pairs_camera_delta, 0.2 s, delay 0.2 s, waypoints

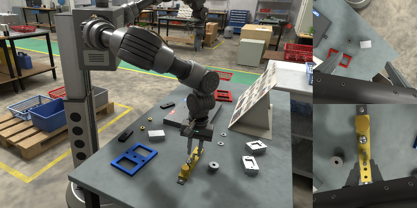R 142 180 843, -3 90 44, -95 -16 26, 26. L 262 -367 1457, -3 90 44, 0 -44 90, 110. Base. Camera 1422, 3 -90 -44

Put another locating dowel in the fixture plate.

R: position x=+0 y=+11 z=+5 rotation rx=-0.1 ry=+0.1 rz=-0.2 | L: position x=+0 y=+0 z=+0 | base forward=+0 left=+0 turn_left=+0.1
